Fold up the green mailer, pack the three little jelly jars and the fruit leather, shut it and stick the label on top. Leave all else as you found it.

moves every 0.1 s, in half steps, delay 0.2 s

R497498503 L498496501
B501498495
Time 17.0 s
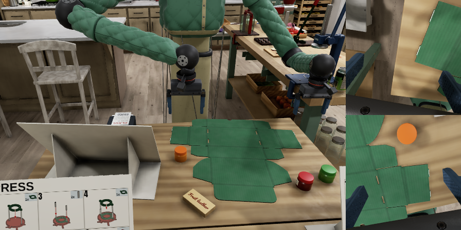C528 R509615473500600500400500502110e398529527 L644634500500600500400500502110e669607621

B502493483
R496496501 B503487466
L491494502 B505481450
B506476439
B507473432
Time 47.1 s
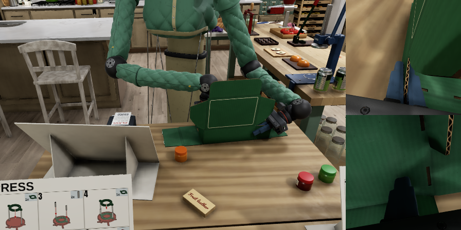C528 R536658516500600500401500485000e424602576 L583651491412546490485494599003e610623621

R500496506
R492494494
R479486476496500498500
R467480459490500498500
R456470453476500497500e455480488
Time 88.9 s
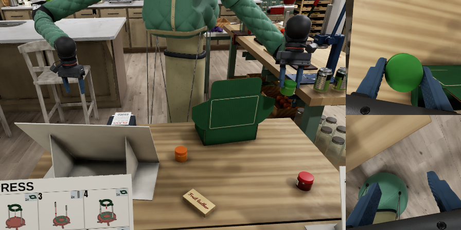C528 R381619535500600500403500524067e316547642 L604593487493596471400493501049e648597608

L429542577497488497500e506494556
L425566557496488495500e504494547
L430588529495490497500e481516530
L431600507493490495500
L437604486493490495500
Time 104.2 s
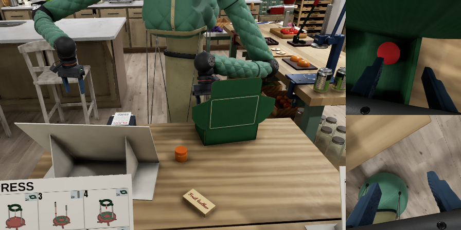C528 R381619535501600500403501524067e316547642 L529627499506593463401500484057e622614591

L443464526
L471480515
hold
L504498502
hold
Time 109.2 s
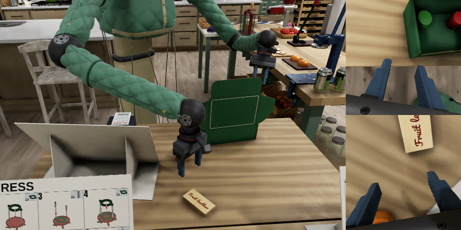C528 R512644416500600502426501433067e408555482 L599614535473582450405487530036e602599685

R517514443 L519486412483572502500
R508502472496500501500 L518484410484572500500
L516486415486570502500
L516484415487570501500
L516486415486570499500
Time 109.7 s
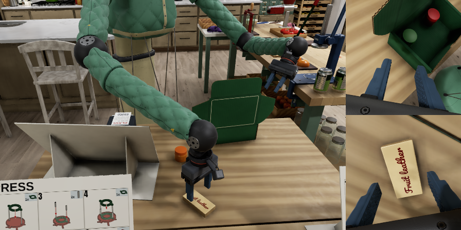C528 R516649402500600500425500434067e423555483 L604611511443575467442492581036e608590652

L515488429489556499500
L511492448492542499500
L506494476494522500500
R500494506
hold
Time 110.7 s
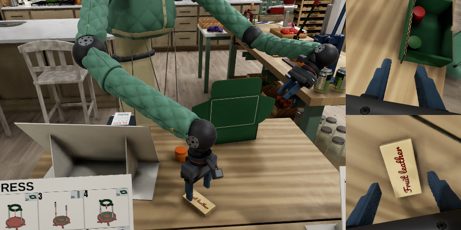C528 R515649402500600500425500434067e423555483 L608609495433573489484500599036e607578623

R505494503
hold
hold
hold
R496518501500500500497 L500498503
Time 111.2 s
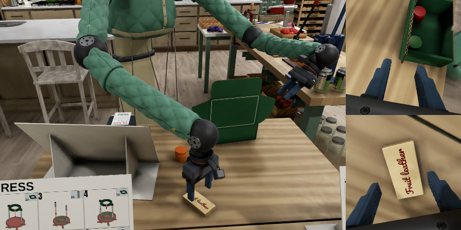C528 R516649402500600500425500434067e423555483 L608609495433573489484500599036e607577623

R494540502
R495550504500502500497
R500544503
R500528503499500498497
R500510503
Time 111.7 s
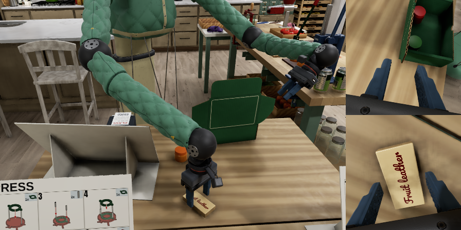C528 R516658402500600500424500434062e428559485 L608610494433573489484500599036e607577623

R500498503500500500497
hold
R498496504500500500497
hold
R500494503500500500497
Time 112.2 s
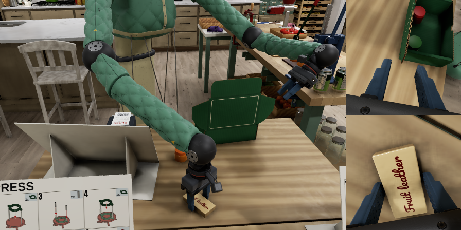C528 R516660402500600500425500434053e429560486 L608609495433573489484500599036e607578623

hold
R500494503500500500497
R498496504
R498496504498500501497
hold
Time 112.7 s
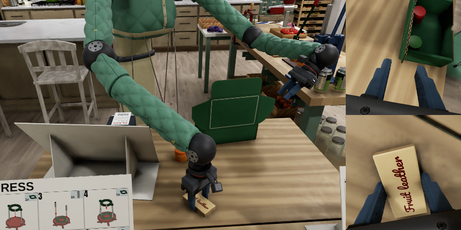C528 R516660402500600501425500434049e429560486 L608609495433573489484500599036e607578623

R499480508
R498460515499500498500e503488495
R490442538499496498500e465482488
R484436567499494498500e437488489
R479438595499490498500e421492492
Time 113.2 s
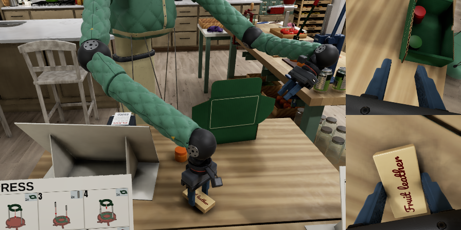C528 R515654405500600499425500434049e421557484 L608610494433573489484500599036e607577623

R477442610499488498500e418492497
R472448614499488498500e423490500
R471450616499488498500e430490502
R468450615497486500500e435488504
R467450614497484500500e441490506
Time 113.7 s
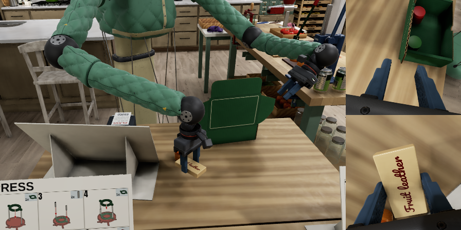C528 R509640432502600497432499427049e394553483 L608609495433573489484500599036e607577623

R464450614500482500500e444486506
R462450612500480500500e449484505
R462448612498478501500
R465450612498474501500
R472452617498470501500
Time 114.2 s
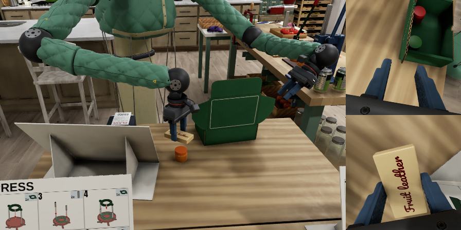C528 R499628460502600495445497417049e375548485 L608609495433573489484500599036e607578622

R485458619500464503500
R512470614501460504500e522502494
R541486605503458503500e553512488
R570502590503460503500e585526485
R591514577503464503500e610538486
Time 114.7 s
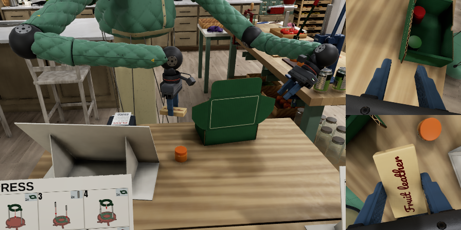C528 R499620489502600495474496404049e373546485 L608609495433573489484500599036e607577622

R605522563503470503500e624540490
R607526553503474503500e626538496
R612528546503476500500e629538502
R615530543503478500500e631536508
R615532541503482500500e634534513
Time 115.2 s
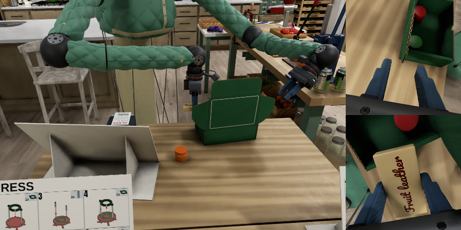C528 R525626504501600498501498400049e401555483 L608610494433573489484500599036e606577622

R610532534501484502500e628530519
R594528529501486502500e611524520
R574520524500490500500
R542510514502494499500
R515502508
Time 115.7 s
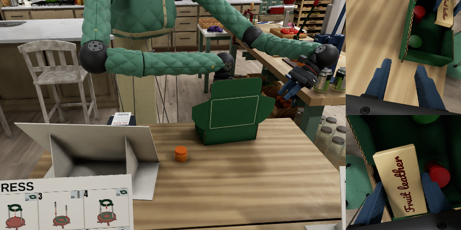C528 R552635512499600500515500401049e429561486 L608610495433573489484500599036e607577622

hold
R497496500499500498500
hold
R497498500
R497510500
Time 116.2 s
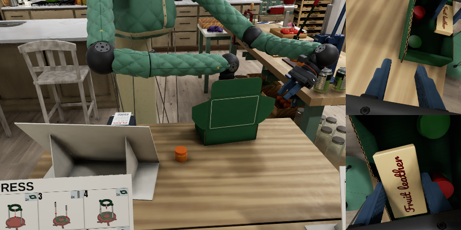C528 R554635513500600500516500401049e431562487 L608609495433573489484500599036e607577623

R497530500
R498554501
R498572501500498500500
R498578501
R497572500e517530520
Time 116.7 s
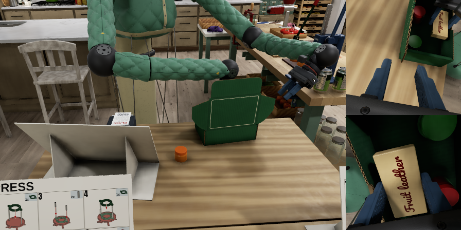C528 R554646513500600500517500401049e432566490 L608610495433573489484500599036e607577622

R497554500e516520515
R497534500499500498510
R498516501
hold
hold
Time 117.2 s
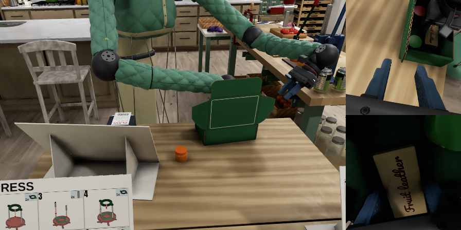C528 R554659512500600500517500401060e433571493 L608610495433573489484500599036e607577622

R498498501
R498498501
hold
hold
hold
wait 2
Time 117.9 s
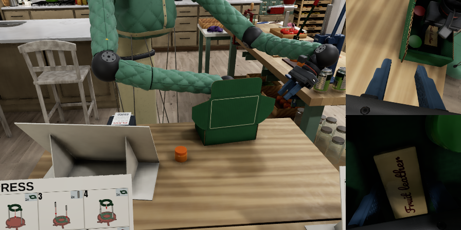C528 R554659512500600500517500401059e433571493 L608610495433573489484500599036e607577622

R496496501
R493496501
hold
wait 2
R500478500
R502454499
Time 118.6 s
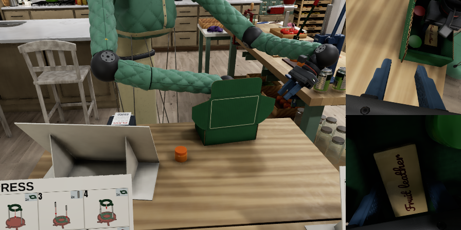C528 R554659512500600500517500401059e432571493 L608610495433573489484500599036e607577622

R502424499
R496406501500502500500
R482404495500506497500e485462476
R463420487498510494513
R431446475496518490500
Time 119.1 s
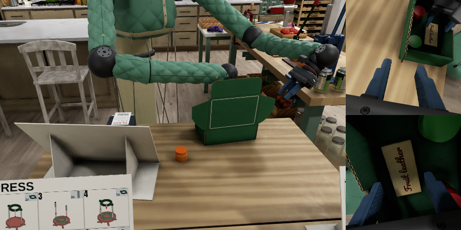C528 R553641512501600500515499401059e430564488 L608610495433573489484500599036e607577622

R406472468495526486516
R386488464496532483500
R385492462496534483500
R383496456497536484500e365486506
R390498453497536484500
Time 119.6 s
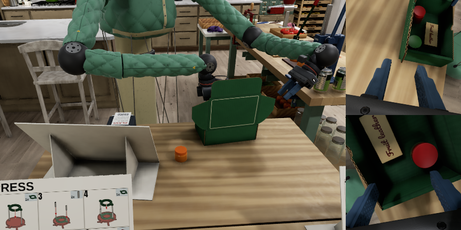C528 R530633504513599494491495401075e399561486 L608609495433573489484500599036e607577623

R393502442497542484500
R404504435497544484500
R419510419495548486500
R437518409495552486500e442494519
R464526401495552486500e476506513
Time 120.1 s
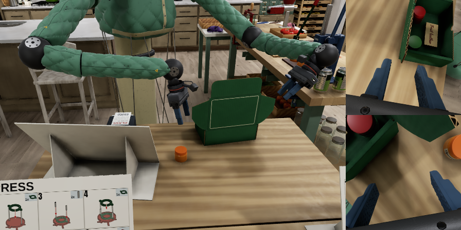C528 R504634487523596484455496411075e367556491 L608609495433573489484500599036e607577622

R490528400497548487500e504518507
R506528415496540490500e522526504
R511518437496528493500
R508508469497514497500
hold
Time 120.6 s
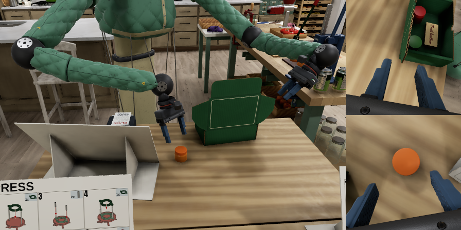C528 R500642464524593472424500435075e365559493 L608610494433573489484500599036e606577622

hold
hold
R500498503
hold
R503498503
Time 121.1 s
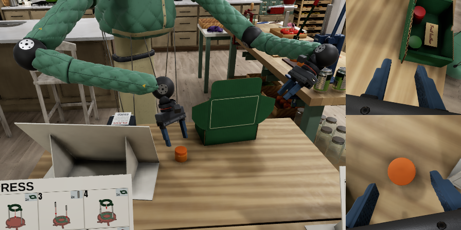C528 R500642463524593471423500436075e365559494 L608609495433573489484500599036e606577622

R505498503
hold
hold
hold
R504518499
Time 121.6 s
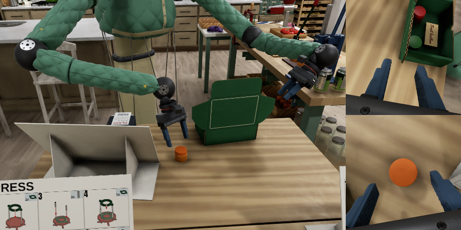C528 R501642463524593471423500436075e366560493 L608610495433573489484500599036e606577622

R508540493
R511554491
R512550489499500498462
R510534494
R503512497
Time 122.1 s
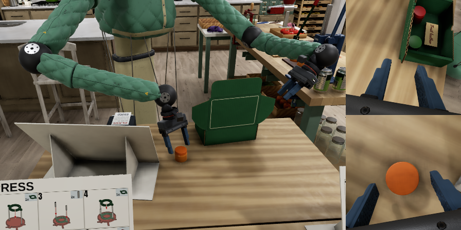C528 R503652461524593472423500436075e369564495 L608610494433573489484500599036e606577622

R501500502
hold
hold
hold
hold
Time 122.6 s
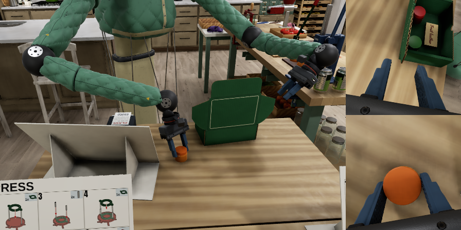C528 R503655460524593471423500436049e370566495 L608609495433573489484500599036e607577622

hold
R496474511500502500500e506492492
R493452522502504499500
R485434553503508497500
R480432581505512496500
R493432602503516495500
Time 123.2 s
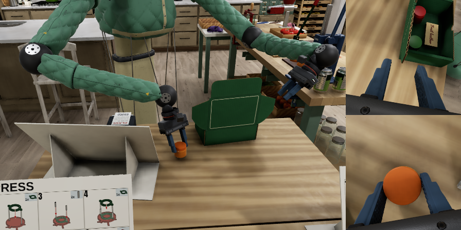C528 R502647465524593472421502438049e367562495 L608610494433573489484500599036e607577622

R514436607505520496500e513514502
R547438602505524496500e554530495
R575442583503524497500e587540490
R599450565503524500500e620550491
R614460552501524502500e641550494
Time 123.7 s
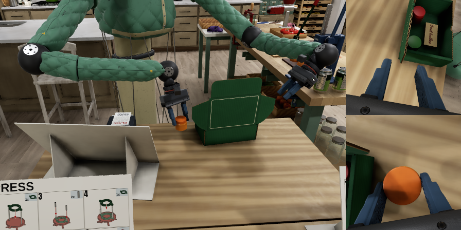C528 R509631490522593470411507454049e371567495 L608609495433573489484500599036e607577622

R625472537500524503500e659548497
R627482524497522505500e663540501
R628496510497522505500e664536511
R626508502494522505500e659528518
R602518496495518504500e632520520
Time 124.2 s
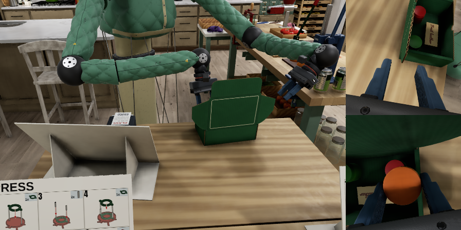C528 R540626497512593467404503473049e408577495 L608610494433573489484500599036e606577622

R576516492495514504500
R537508494
R511502498
hold
hold
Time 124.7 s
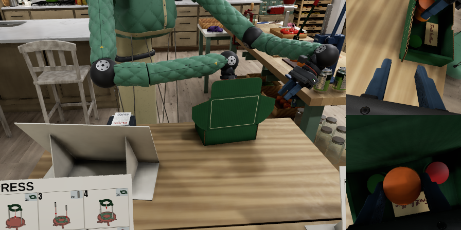C528 R557630496506593463401500483049e428580498 L608610495432573489484500599036e607577622

hold
hold
R497496500
R494496500
hold
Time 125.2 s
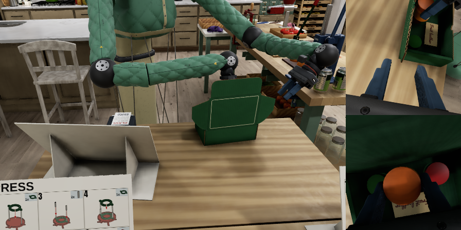C528 R557630496506593463401500483049e428580498 L608610495433573489484500599036e607577622

hold
hold
hold
R498516501
R500536500
R498562501500498500500
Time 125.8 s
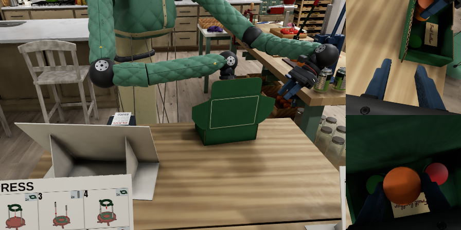C528 R557630496506593463401500483049e428581498 L608610495433573489484500599036e607577622

R500574500e507520518
R498580501e509522519
R497568500e510520518
R497548503
R497528500499498498510
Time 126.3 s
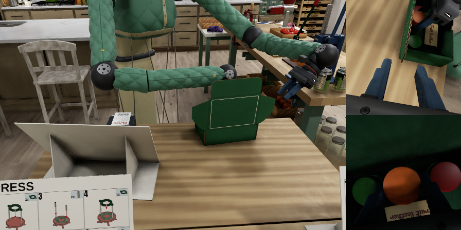C528 R557648495506593463402500482049e428586503 L608610495433573489484500599036e607577622

R498512501499498498508
R496504501500500500500
hold
hold
hold
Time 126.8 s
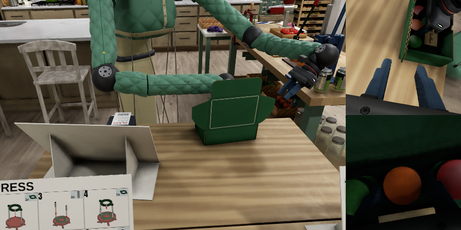C528 R557654495507593463402500482059e428588504 L608609495433573489484500599036e607577622

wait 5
R498496501
hold
hold
R497470503
R496442501
R490412501499496498500e496470474
